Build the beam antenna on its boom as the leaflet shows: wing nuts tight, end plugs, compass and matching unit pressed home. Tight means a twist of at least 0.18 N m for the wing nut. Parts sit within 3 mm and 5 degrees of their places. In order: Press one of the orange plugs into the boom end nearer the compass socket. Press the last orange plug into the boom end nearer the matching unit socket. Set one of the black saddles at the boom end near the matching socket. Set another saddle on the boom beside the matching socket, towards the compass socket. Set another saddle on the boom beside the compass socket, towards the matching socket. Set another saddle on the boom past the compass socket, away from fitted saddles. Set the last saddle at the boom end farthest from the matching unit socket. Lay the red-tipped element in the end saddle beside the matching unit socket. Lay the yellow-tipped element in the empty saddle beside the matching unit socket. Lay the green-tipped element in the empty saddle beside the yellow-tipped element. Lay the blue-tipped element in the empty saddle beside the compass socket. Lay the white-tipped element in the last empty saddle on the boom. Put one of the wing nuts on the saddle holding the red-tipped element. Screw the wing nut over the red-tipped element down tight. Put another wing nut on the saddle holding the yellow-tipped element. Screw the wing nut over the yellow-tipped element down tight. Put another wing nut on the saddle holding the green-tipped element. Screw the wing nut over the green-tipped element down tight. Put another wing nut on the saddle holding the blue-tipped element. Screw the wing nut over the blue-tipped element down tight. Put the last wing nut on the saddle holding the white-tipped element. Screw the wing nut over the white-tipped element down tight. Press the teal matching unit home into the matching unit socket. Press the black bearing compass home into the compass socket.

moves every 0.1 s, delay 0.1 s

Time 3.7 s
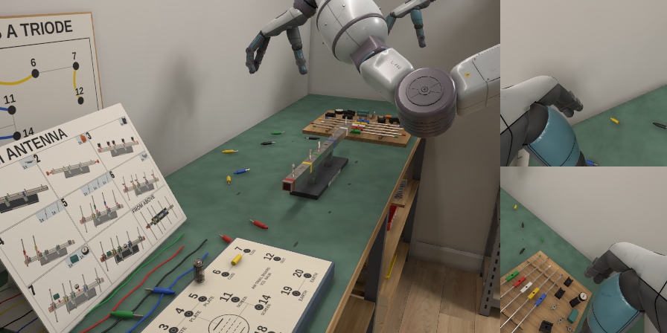C522 R636546672499600500404500528119t521486652i530630654m506630655e752421661 L520553574500600500596500472119t521513652i530370654m506370654e591556478

hold
Ri499500500m500498500
Ri497500500m500476498
Ri494500500m501446482
Ri493500499m502433454
Rm502451448
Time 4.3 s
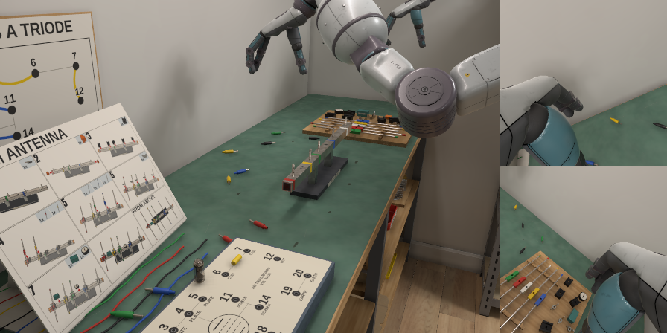C522 R636546672499600500404500528102t521486652i526629653m506589645e752421661 L520553574500600500596500472119t521513652i530370654m506370654e591556478

Rm502479463
Rm501495485
Rm501498492
Ri499499500m500499494
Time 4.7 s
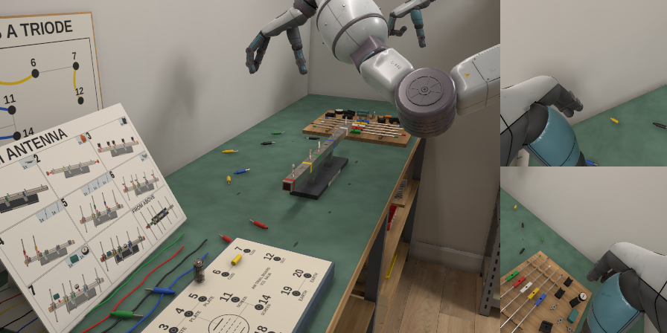C522 R636546672499600500404500528084t521486652i522625654m508555599e752421660 L520553574500600500596500472119t521513652i530370654m506370654e591556478

Rt500503501i499496500 L501499495
Rt500507501i500493500 L502496487500500501500
Rt500510501i500493499 L503492474501501502500
Rt500511501i500493499 L504489460502502503500
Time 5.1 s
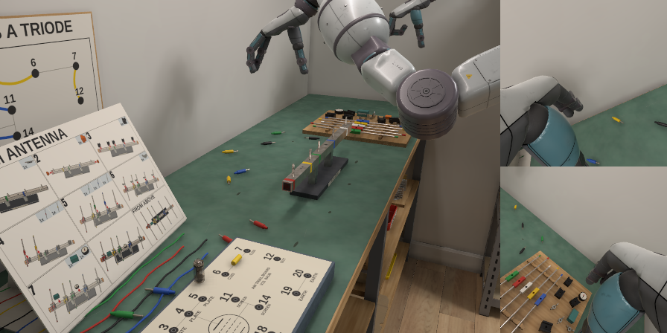C522 R636546672499600499404500528074t522491653i521617656m508554593e752421661 L521552571499600500596501472119t521513652i530370654m506370654e592556476

Rt500510500i500493499 L506486450502502504500
Rt500510500i500492500 L507485445501501504500
Rt500511500i500490496 L507484445501502504500
Rt500510499i501489491 L506485446501502504500e511501450
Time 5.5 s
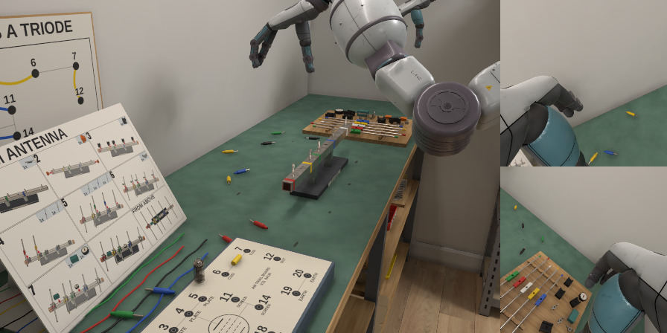C522 R636545671499600499404499528056t522504653i522607655m508554593e752421660 L523546550493600503595508470119t521514652i530370654m506370654e594559459

Rt500510493i502490485 L506485446502502504500e512500450
Rt502510486i503491484 L506485445502502504500e514499451
Rt502510483i502491490 L507486445501502503500
Rt502506487i502491496 L507484445501501503500
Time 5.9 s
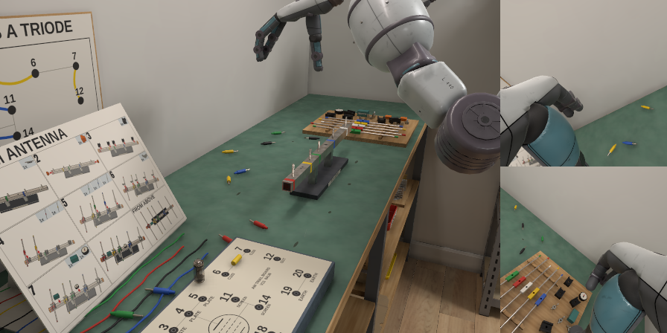C522 R636546672499600499404499528034t523519644i524593637m508554593e752421660 L525540528486599506593515467119t521514652i530370654m506370654e599560438

Rt500506492i500497499 L507484446502501504500
Rt500505497i500497500 L506485446502502504500
L506485446501502504500
L507485445501502504500
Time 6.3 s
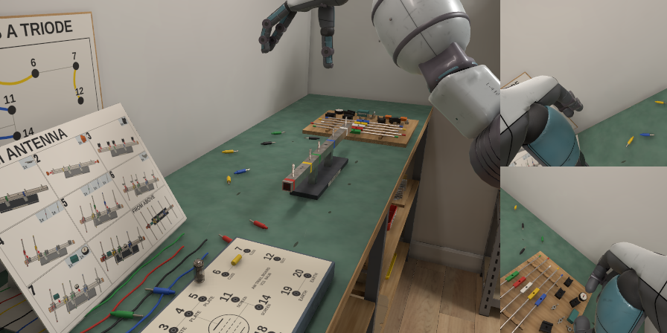C522 R636546672499600499404499528024t524526633i525587635m508554593e752421660 L528533506480598509591521465119t521514652i530370654m506370654e608559419

Rt500502500 L507485445502502504500
Rt500501500 L507485446502502504500
Rt501503499i501496498m500500498 L506485446502502504500
Rt500501500i500499500m500501500 L506485446501501504500
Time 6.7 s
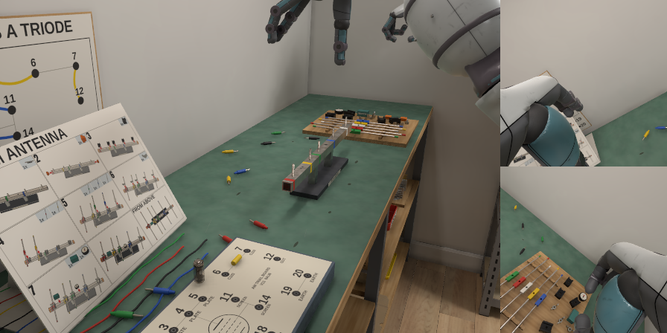C522 R636545672499600499404499528020t524529633i525585635m508554593e752421660 L531526480473596512588529463119t521514652i530370654m506370654e624556397

Rt500502500i500499500 L506485446501501504500
Ri500502501m500500501 L507485446502502504500
L507486446502502504500e532499477
Rt500501500i500501500 L506486445501502504500e528503483
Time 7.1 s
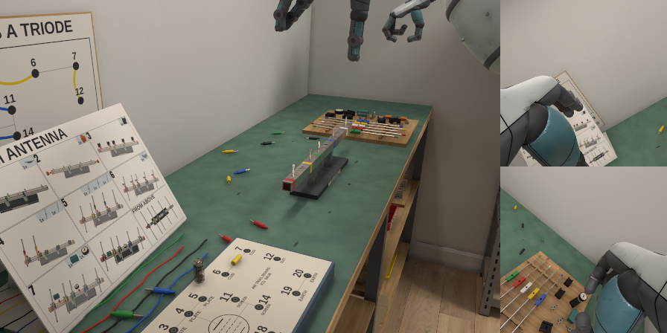C522 R636546672499600499404499528019t524530633i526584635m508555593e752421660 L533521461468594515585535461119t521514652i530370654m506370654e634554386

L506486447501501503500e523505488
L506486449501501503500
L505488458501501503500
L503492469501501502500
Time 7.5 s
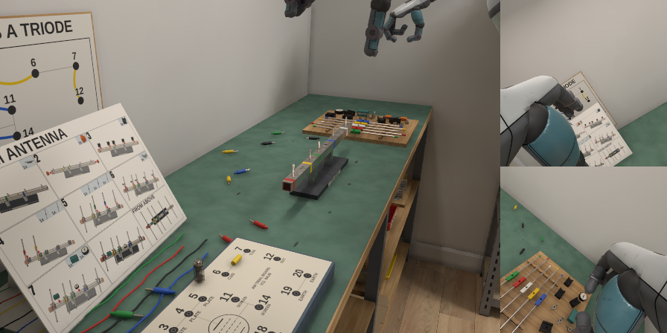C522 R636546672499600499404499528018t524531633i526585635m508554593e752421660 L535514439463591518582541460119t521514652i530370654m506370654e645556381

L501496483
hold
hold
hold
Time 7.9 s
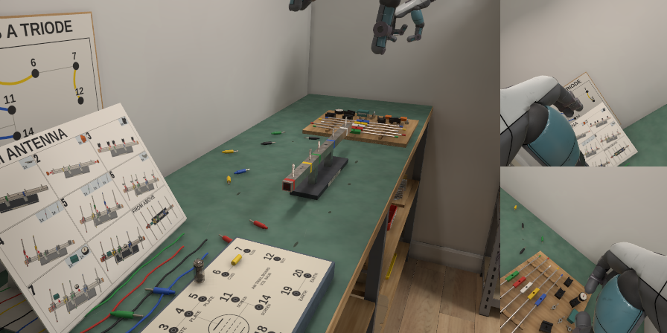C522 R636545672499600500404500528018t524531633i526585635m508554593e752421660 L536513433462591519581542460119t521514652i530370654m506370654e647557380

hold
B500501500
B501504500
B502508500
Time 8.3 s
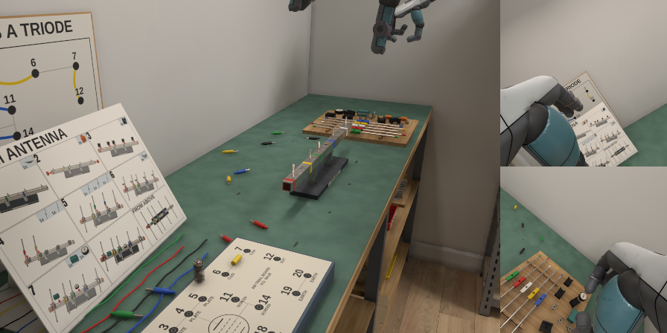C522 R636546671499600500404500528018t524531633i526585635m508554593e752421660 L536513433462591519582542460119t521514652i530370654m506370654e647557380

B503513500
L499502498500500500500 B504517500
B505521500
L499501498 B506525500
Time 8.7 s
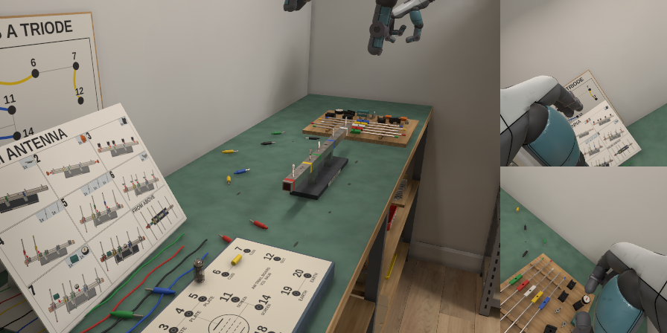C522 R633546667499600499404500528018t524531633i526585635m508554593e749421656 L533513428462591518582542460119t521514652i530370654m506370654e645557375

B507528499
B508531499
B508533500
B509535500
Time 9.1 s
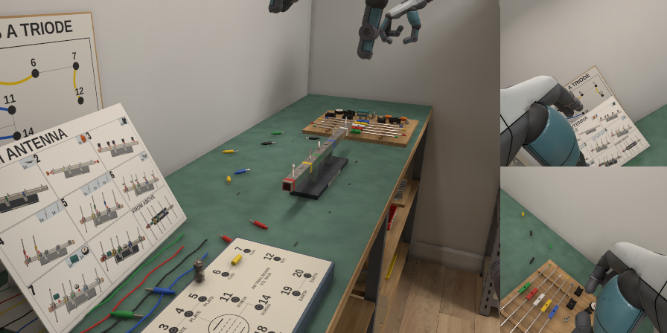C522 R627546656499600499404500528018t524531633i526585635m508554593e744421646 L527513417462591518581542460119t521514652i530370654m506370654e639557366

B509537500
B510539499
B510540500
B510540500
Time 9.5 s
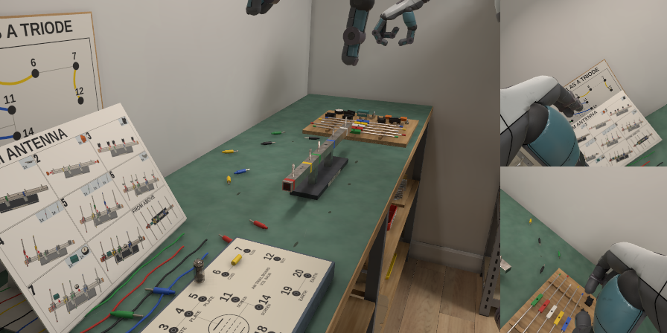C522 R619546642499600500404500528018t524531633i526585635m508554593e736421632 L518513404462591519581542460119t521514652i530370654m506370654e631557352

B510540500
B510540499
B509539499
B509537500
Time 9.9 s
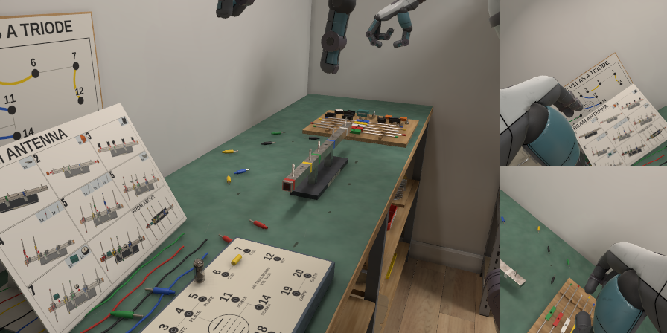C522 R610546627499600500404500528018t524531633i526585635m508554593e727421618 L509513389462591519581542460119t521514652i530370654m506370654e622557337

B508535500
B508533500
B507530500
B507527500
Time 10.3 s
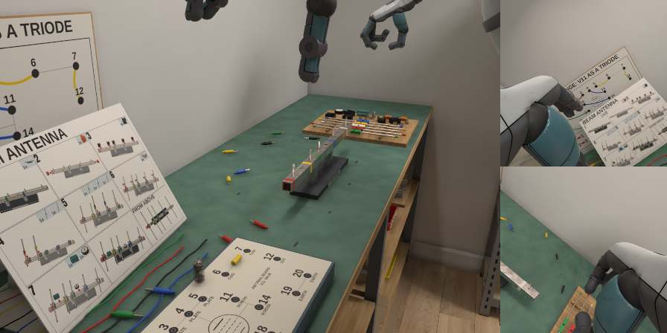C522 R603545614499600500404500528018t524531633i526585635m508554593e720421604 L502513376462591519581542460119t521514652i530370654m506370654e614557324

B506523500
B505520499
B504516500
B503512500
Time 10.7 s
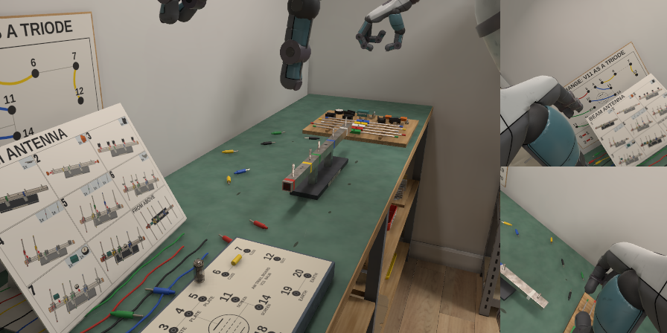C522 R598545606500600500404500528018t524531633i526585635m508554593e715421595 L497513368462591519581542460119t521514652i530370654m506370654e609557315

B502507500
B501503499
B500501490
B500500473
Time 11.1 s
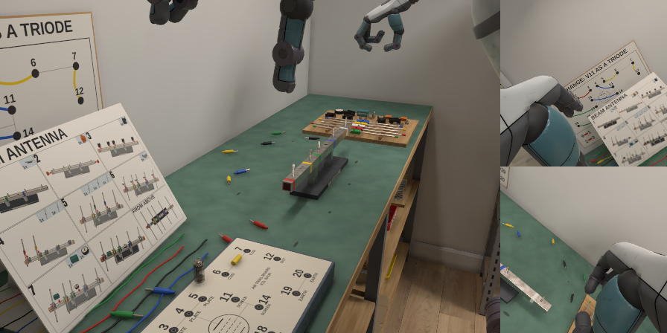C522 R597545604500600500404500528018t524531633i526585635m508554593e713421592 L495513366462591519581542460119t521514652i530370654m506370654e607557312

B500500455
B500500447
B500500449
B500500461
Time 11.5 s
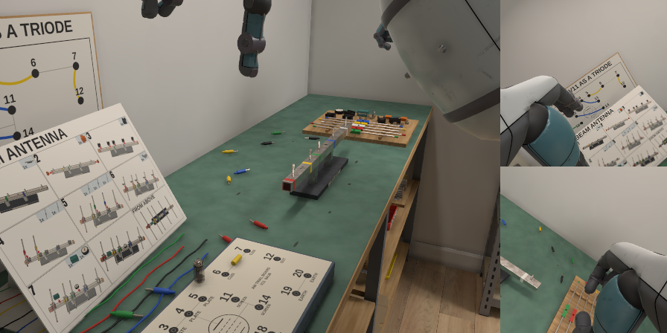C522 R620546615499600500409500542018t524531633i526585635m508554593e733421587 L485513394466591524575542448119t521514652i530370654m506370654e588557325

B500500481
hold
hold
hold
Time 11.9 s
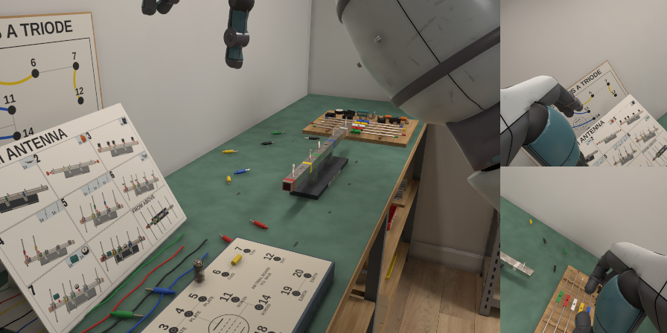C522 R625546617499600500411499545018t524531633i526585635m508554593e738421585 L484513401466591525573542446119t521514652i530370654m506370654e583556328

L500500500
hold
hold
hold
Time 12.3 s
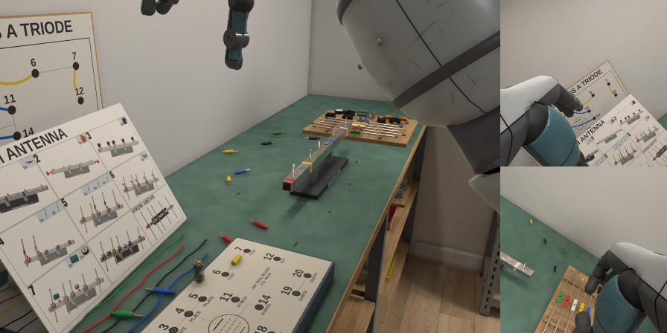C522 R625546617499600500411500545018t524531633i526585635m508554593e737421585 L484513400466591525573542446119t521514652i530370654m506370654e583557328

hold
hold
Re510510505
Re520522511
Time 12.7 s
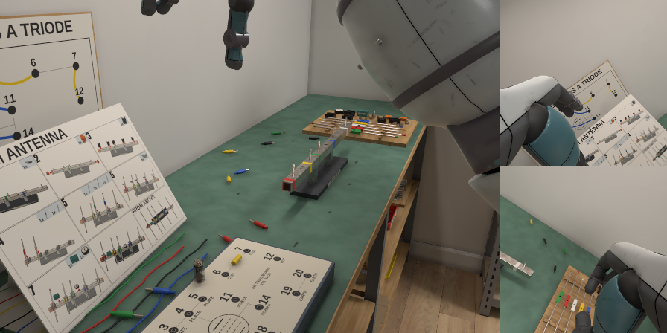C522 R625545617499600500411500545018t524531633i526585635m508554593e737421585 L483513400466591525573542446119t521514652i530370654m506370654e583557328

R501500501e526530514
Re525532514
Re523533513
Re521534513
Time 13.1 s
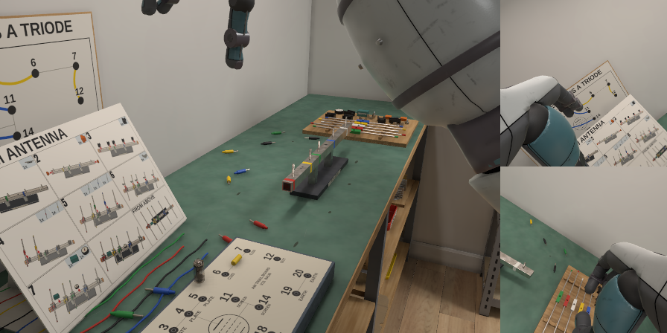C522 R625546617499600499411500545018t524531633i526585635m508554593e746431590 L484513401466591525573542446119t521514652i530370654m506370654e583557328

Re520534512
R500499500e518534511
Re516534510
Re514533510
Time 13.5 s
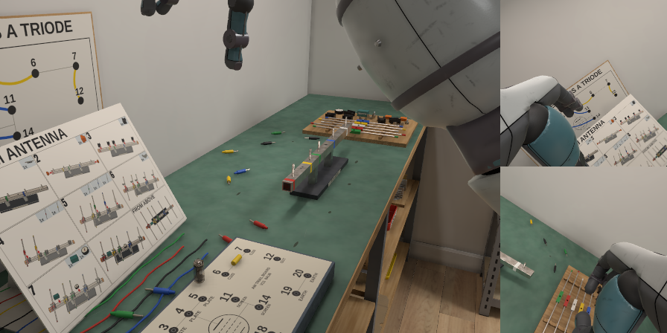C522 R625545617499600499411500545018t524531633i526585635m508554593e755445595 L483513400466591525573542446119t521514652i530370654m506370654e583557328

Re512532509
Re511531508
Re509531508
R500499501e508529507
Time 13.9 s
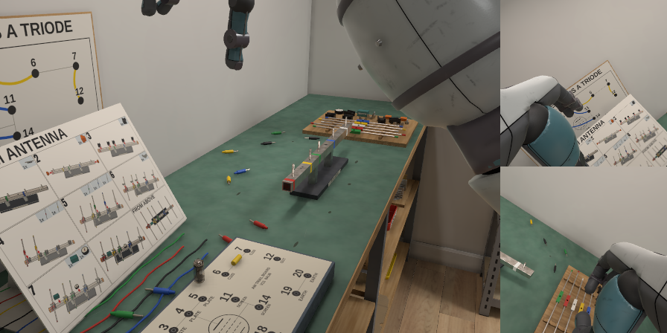C522 R625546617499600499411500545018t524531633i526585635m508554593e760459598 L484513400466591525573542446119t521514652i530370654m506370654e583557328

Re505520505
hold
hold
hold
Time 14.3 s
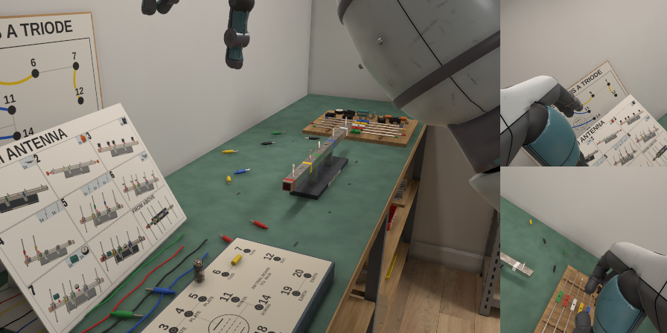C522 R625545617499600499410500545018t524531633i526585635m508554593e762467600 L484513401466591525573542446119t521514652i530370654m506370654e584557328

R502504503501503499500
R504509508502506498500
R508517515502511495500
R511522521502514493500
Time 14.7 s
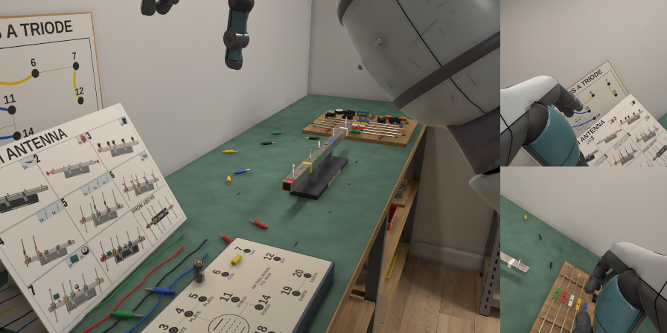C522 R627548619502600501413501550018t524531633i526585635m508554593e762467601 L484513400466591525573542446119t521514652i530370654m506370654e583557328

R512526525503517492500
R512527526504517492500
R513528526504518492500
R514527526504518492500
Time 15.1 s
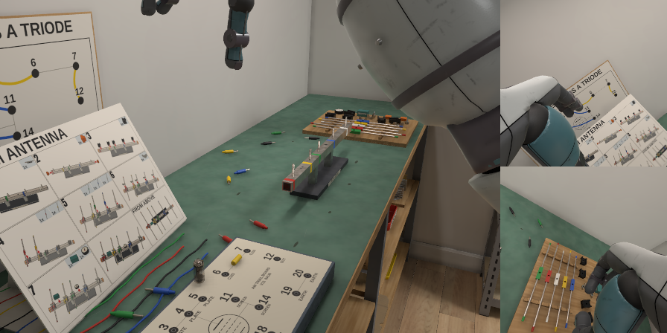C522 R632559629513599502428508569018t524531633i526585635m508554593e758471605 L483513400466591525573542446119t521514652i530370654m506370654e584557328

R514527526504518491500
R513528526505518491500
R513528526505518491500
R513528527504518491500
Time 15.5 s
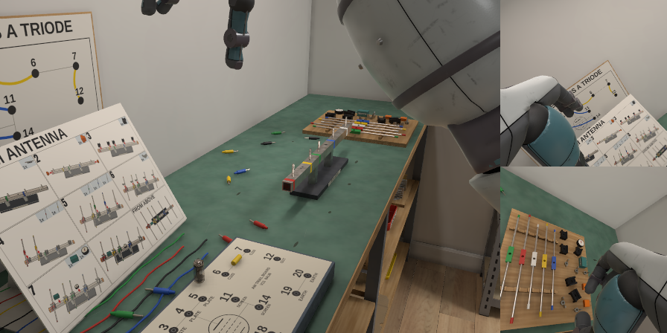C522 R639570640525597502449511585018t524531633i525585635m508554593e752481610 L484513400466591525573542446119t521514652i530370654m506370654e583557328

R514528527504517491500
R513529527504517491500
R513528527504518491500
R513529527504518491500
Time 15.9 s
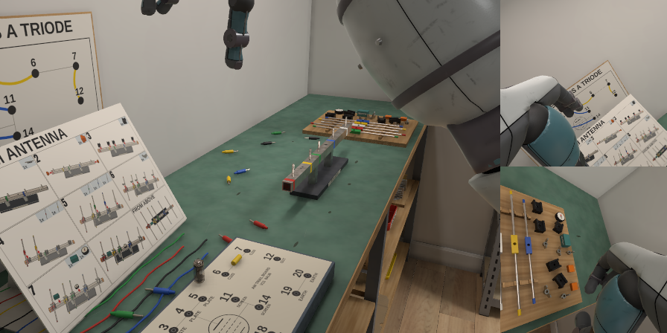C522 R645582651536593498473513596018t524531633i525585635m508554593e746497615 L484513400466591525573542446119t521514652i530370654m506370654e583557328

R514528527504518491500
R514529527504517491500
R514528527504517491500e479542502
R514529527504518491500e475539502
